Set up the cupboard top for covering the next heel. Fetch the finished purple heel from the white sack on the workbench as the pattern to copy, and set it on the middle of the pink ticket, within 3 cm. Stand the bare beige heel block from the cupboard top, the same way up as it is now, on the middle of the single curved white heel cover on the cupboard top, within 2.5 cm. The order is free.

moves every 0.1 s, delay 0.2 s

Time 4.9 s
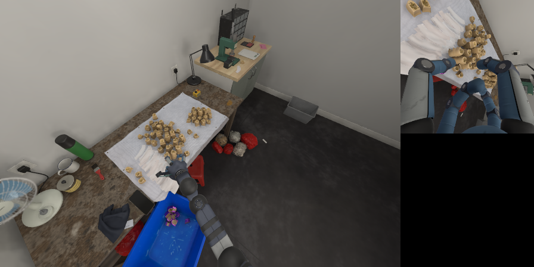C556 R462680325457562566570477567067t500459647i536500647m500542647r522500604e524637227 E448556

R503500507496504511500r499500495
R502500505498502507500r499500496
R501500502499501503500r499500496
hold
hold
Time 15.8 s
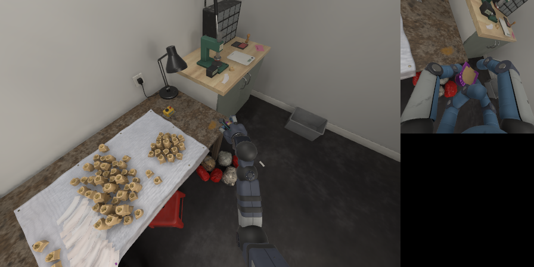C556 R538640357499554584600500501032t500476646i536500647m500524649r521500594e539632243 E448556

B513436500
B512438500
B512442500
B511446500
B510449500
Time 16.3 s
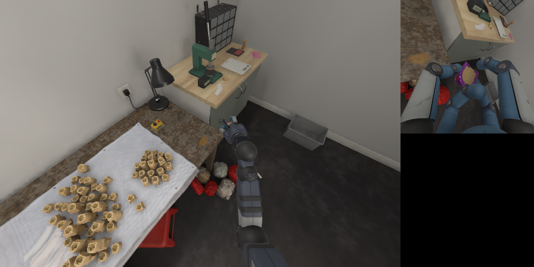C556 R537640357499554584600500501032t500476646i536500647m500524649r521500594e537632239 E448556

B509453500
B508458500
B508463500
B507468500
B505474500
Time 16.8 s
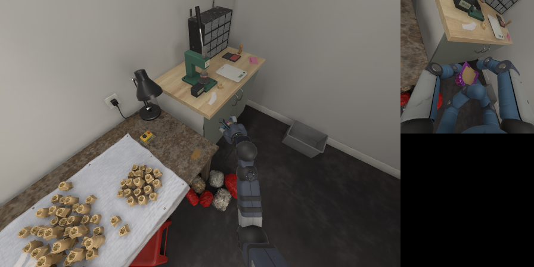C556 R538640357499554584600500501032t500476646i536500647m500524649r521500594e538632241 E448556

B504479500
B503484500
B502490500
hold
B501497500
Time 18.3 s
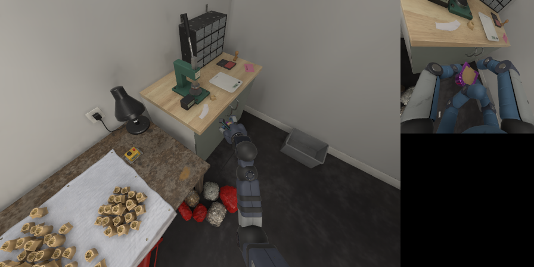C556 R537640357499554584600500501032t500476646i536500647m500524649r521500594e538632240 E448556

B511443500
B512440501
B513437501
B513435500
B513432500
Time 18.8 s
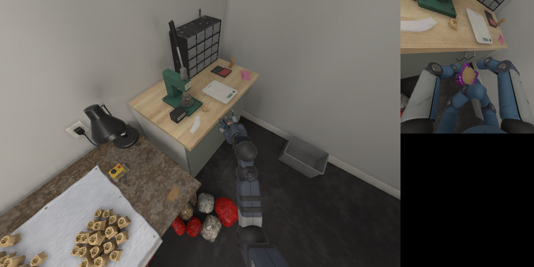C556 R538640357499554584600500501032t500476646i536500647m500524649r521500594e539632243 E448556

B513431500
B514430500
B514429501
B514429501
B514429500
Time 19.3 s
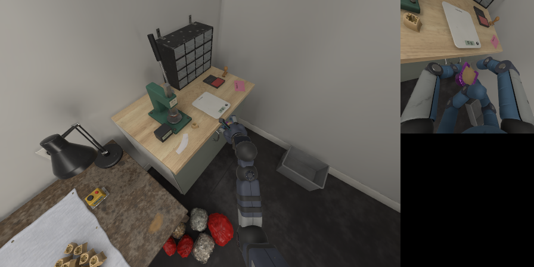C556 R537640357499554584600500501032t500476646i536500647m500524649r521500594e537632239 E448556

B514430500
B513431500
B513433501
B513435501
B512438500
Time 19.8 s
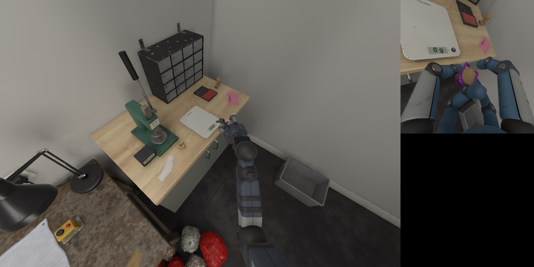C556 R538640357499554584600500501032t500476646i536500647m500524649r521500594e537632239 E448556

B512441500
B511444500
B510448500
B509452500
B509456501
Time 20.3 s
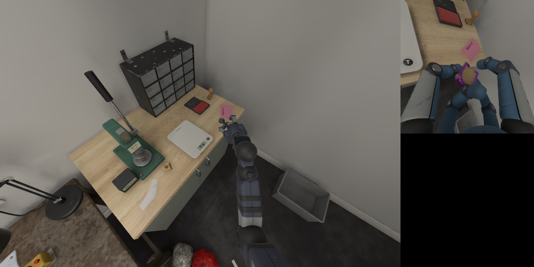C556 R538640357499554584600500501032t500476646i536500647m500524649r521500594e539632242 E448556

B508461501
B507466500
B505471500
B504477500
B503483500
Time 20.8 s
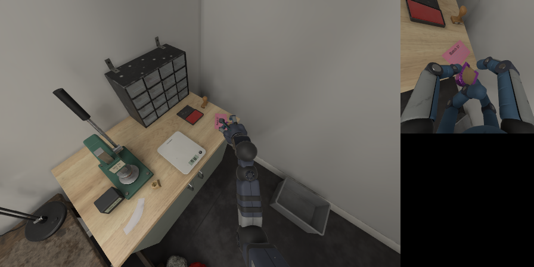C556 R538640357499554584600500501032t500476646i536500647m500524649r521500594e539632242 E448556

B503489500
hold
hold
hold
hold
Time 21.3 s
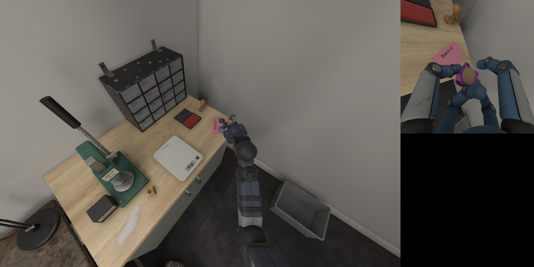C556 R537640357499554584600500501032t500476646i536500647m500524649r521500594e539632243 E448556

hold
R498504505
R495508512499499500500
R491512521
R489517528498498500500
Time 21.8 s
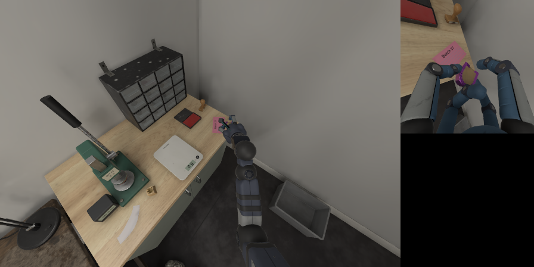C556 R537642358499554584600500502032t500476646i536500647m500524649r521500594e539632243 E448556

R486521532497498500500
R486523534498498500500
R487524530498498500500
R491524522
R495522513
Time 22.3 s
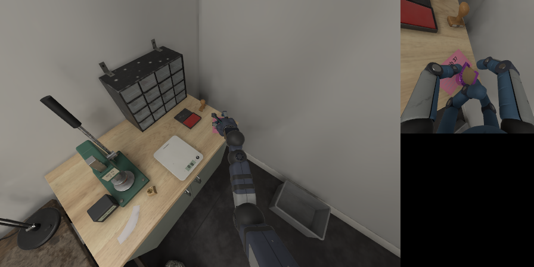C556 R530652375496558582600500505032t500476646i536500647m500524649r521500594e537624255 E448556

R497520505
R499516501
R500511500
R500506500
hold
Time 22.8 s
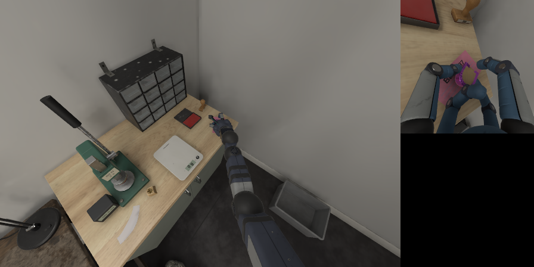C556 R528663379495558581600500506032t500476646i536500647m500524649r521500594e535617262 E448556

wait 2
Rt500487500m500507500
Rt500489499m500506499
Rt500490498m500506499
Rt500487499m500506499
Rt500492501m500507499
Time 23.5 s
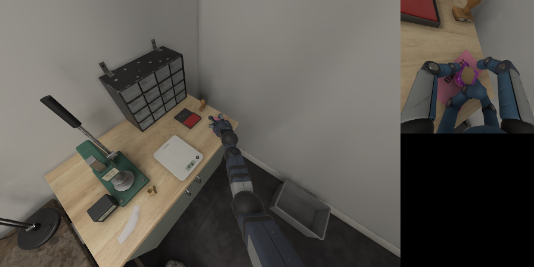C556 R528664379495558581600500506042t500468646i536500647m500526648r521500594e535617263 E448556

Rt500495502m500507499
Rm500508500
Rt500501501m500508500
hold
hold
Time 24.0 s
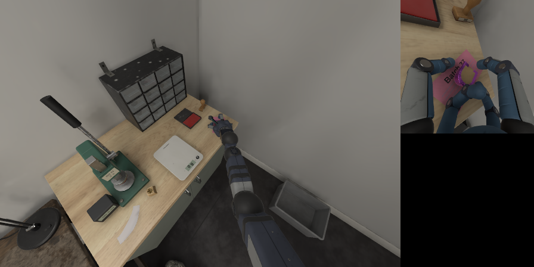C556 R528664379495558581600500506062t500458646i536500647m500535647r521500594e535617263 E448556

R500492499
R500483498500499500500
R498472494
R494466487501499500500
R483473476501498500500
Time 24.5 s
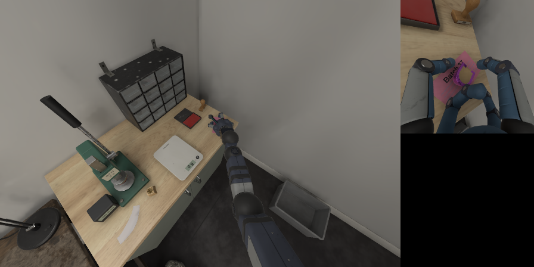C556 R528659379495558581600500507067t500458647i536500647m500541647r521500594e535619261 E448556

R475484466501497500500
R469492461500496500500
R468497460500495500500
R467498460500494500500
R467498460500494500500
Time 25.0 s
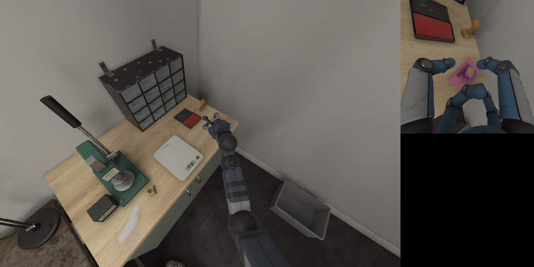C556 R518648364491557581599500511067t500458647i536500647m500541647r521500594e532628249 E448556

R467498460500494500500
R467499460500494500500
R467500460500494500500
R466500460500493500500
R467500461500493500500
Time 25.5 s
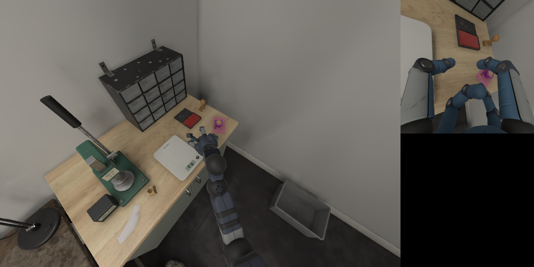C556 R500647342482557580598500522067t500458647i536500647m500541647r521500594e528636233 E448556

R468501461499493500500
R467502460499492500500
R467502460500492500500
R467502461500492500500
R467502461500492500500
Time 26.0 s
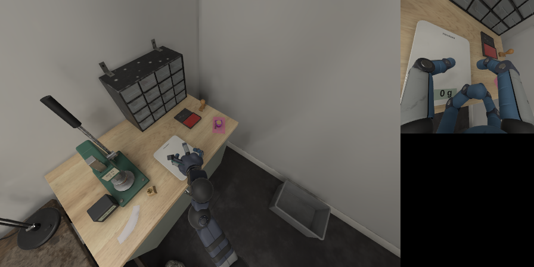C556 R481647319471557576593500535067t500458647i536500647m500541647r521500594e525639220 E448556

R467502461500491500500
R467502461500491500500
R468503461500491500500
R467503461500491501500
R469503462500491501500
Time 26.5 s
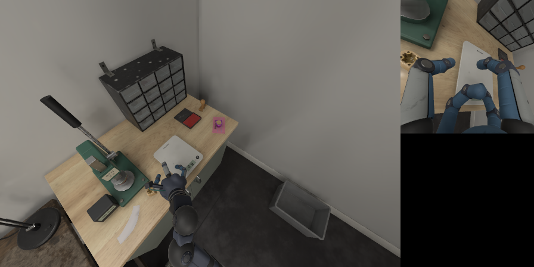C556 R463648297459557571587500550067t500458647i536500647m500541647r521500594e523640212 E448556

R471502466500491500500
R478502474500493500500
R486501483500496500500
R493500492
hold
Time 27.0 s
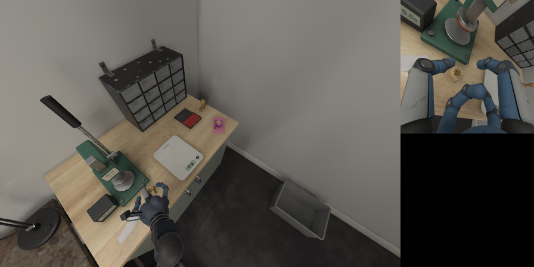C556 R447649278448556564578500563067t500458647i536500647m500541647r521500594e522641207 E448556

R500500500500499500500
hold
hold
R499505504499502500500
R499512508499504500500
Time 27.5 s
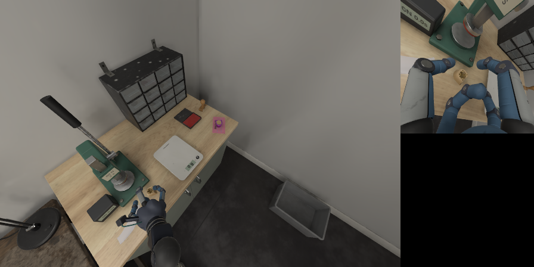C556 R445650276447556563576500565067t500458647i536500647m500541647r521500594e522641207 E448556

R499518512499505499500
R499522513498505499500
R498522510498504500500
R499520506
R499517503500501500500
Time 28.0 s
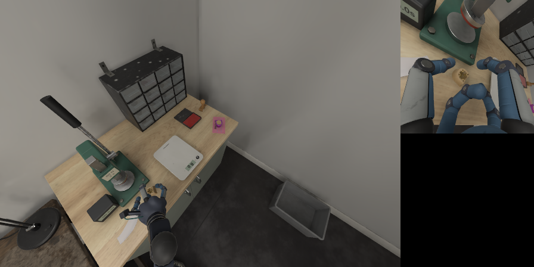C556 R444657280452558565581500559067t500458647i536500647m500541647r521500594e522641208 E448556

R499513502
R499507501
hold
hold
hold
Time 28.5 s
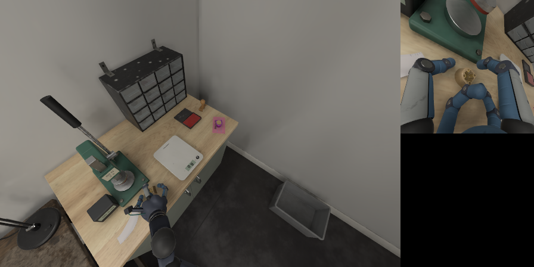C556 R444665283453559566582501557067t500458647i536500647m500541647r521500594e524641208 E448556

Rt500514501m500494502
hold
Rt500514500m500494502
Rt500508499m500491500
Rt500505499m500490500
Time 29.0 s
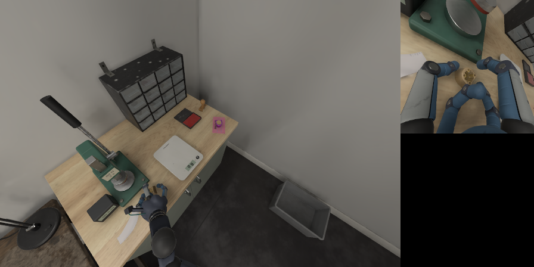C556 R444665282453559566582501557051t500470648i536500647m500537649r521500594e524641208 E448556

Rm500490499
Rm500490499
Rm500489498
Rm500488497
Rt500502499m500488496
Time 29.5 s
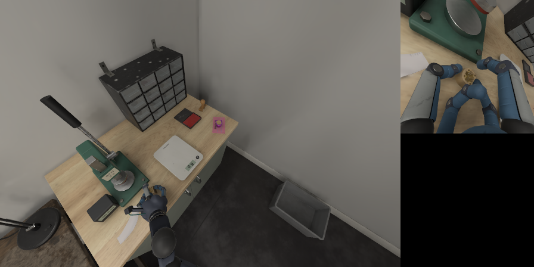C556 R444665282453559566582501557035t500476647i536500647m500527649r521500594e524641208 E448556

Rt500505498
Rt500508496
R500499500t500511495
R501494500500498500500t500513494
R500487499501495500500
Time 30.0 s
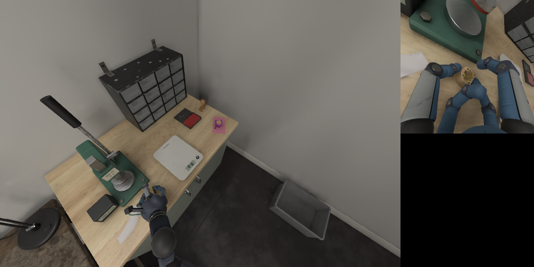C556 R444665282453559566582501557033t500474647i536500647m500523649r521500594e524641208 E448556

R498480496501492500500
R495478490501489500500
R490486478501487500500
R485496466500486500500
R482501460499486500500
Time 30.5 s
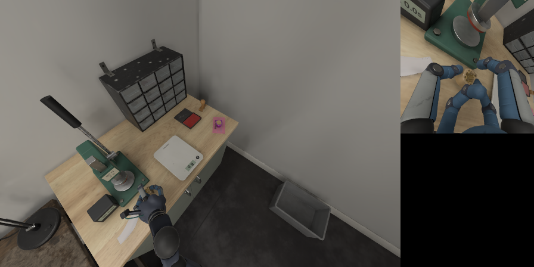C556 R442656279444558560573500568032t500478645i536500647m500526650r521500594e526641208 E448556

R481503461499486499500
R483504463500487499500
R485502468500489500500
R489502476499491500500
R492501484499494500500
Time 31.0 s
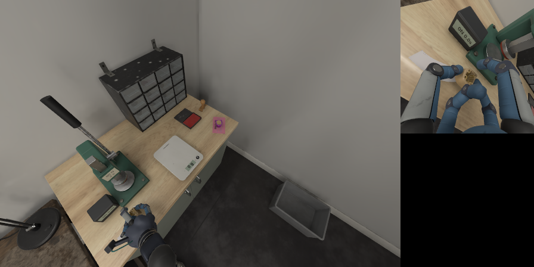C556 R432658258432559544554499584032t500478645i536500647m500526650r521500594e531642205 E448556

R496500492500497500500
hold
R500500500
hold
R500501500
R499505500
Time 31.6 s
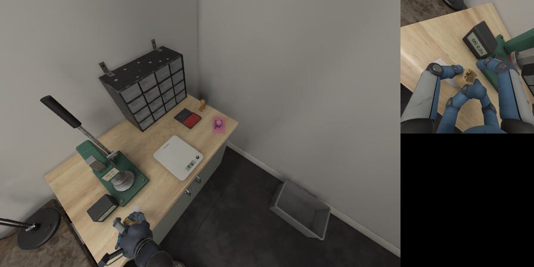C556 R429658252429559538547499588032t500478645i536500647m500526650r521500594e532642204 E448556

R498511499499499501500
R499513499
R500512499
R500507499
hold
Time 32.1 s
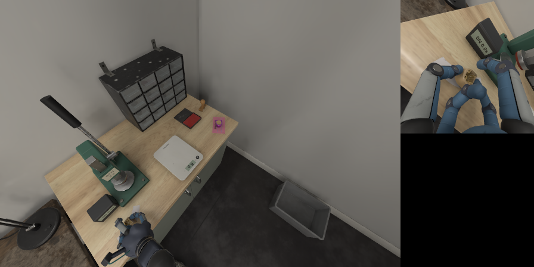C556 R429662251428559537547501588032t500478645i536500647m500526650r521500594e533642204 E448556

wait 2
Rt500488500m500508500
Rt500491497m500507499
hold
Rt500486500m500507499
Rt500489503m500507499
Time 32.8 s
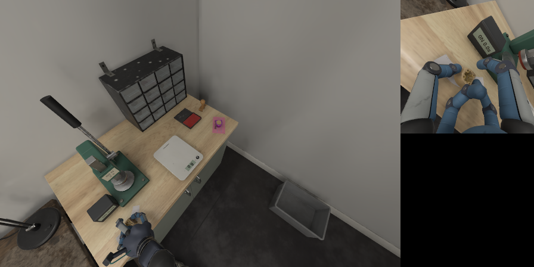C556 R429664251428559537547501589042t500471645i536500647m500529649r521500594e534642204 E448556

Rm500507499
Rm500506499
Rt500500501m500504499
hold
hold
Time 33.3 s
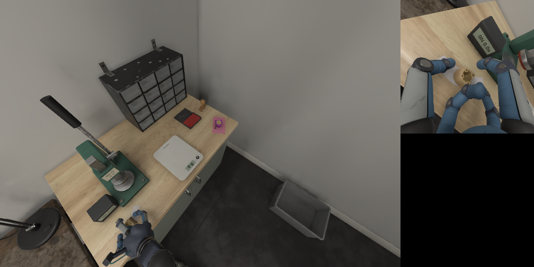C556 R429664251428559537547501589065t500459646i536500647m500539648r521500594e534642204 E448556

R501494500
R502487499501500500500
R502478499501499501500
R503470498501498501500
R503464498501497501500
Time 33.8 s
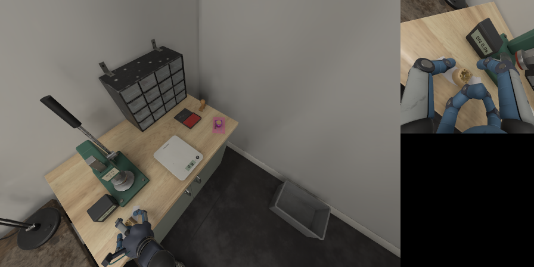C556 R429661251428559538546500589066t500459647i536500647m500541647r521500594e533642204 E448556

R502463497501497501500
R502469497501498500500e480498503
R500479497500498500500e473496501
R499490498e478497500
Re490499500
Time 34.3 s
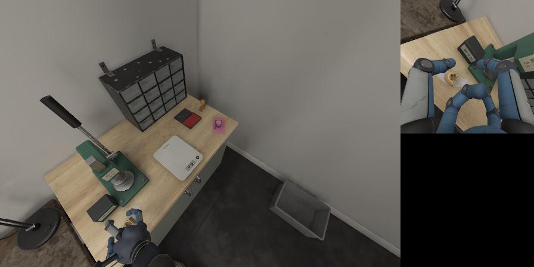C556 R431643250425556535542500591066t500459647i536500647m500541647r521500594e528642205 E448556

hold
hold
hold
hold
hold
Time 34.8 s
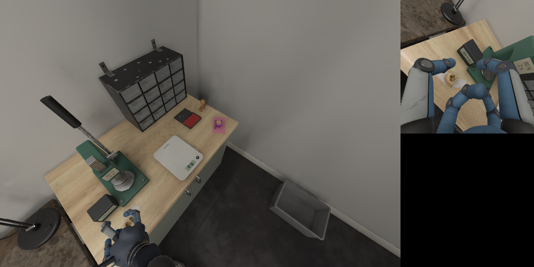C556 R431640249425556534541500591066t500459647i536500647m500541647r521500594e522641205 E448556

hold
hold
hold
hold
hold
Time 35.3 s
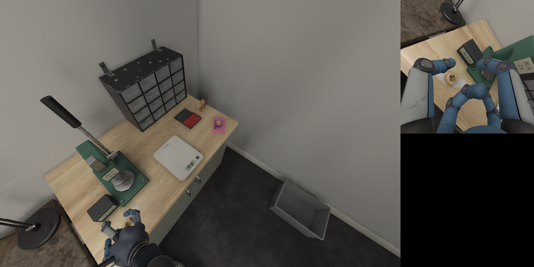C556 R431640249425557534541500591066t500459647i536500647m500541647r521500594e522641205 E448556

hold
hold
hold
hold
hold
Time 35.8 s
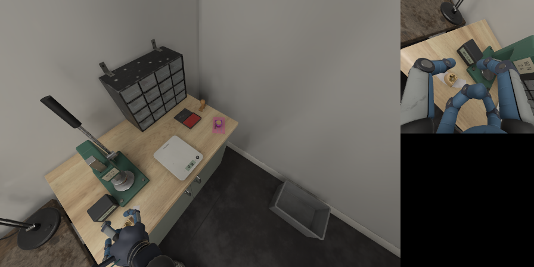C556 R431640249425557534541500591066t500459647i536500647m500541647r521500594e522641205 E448556

done
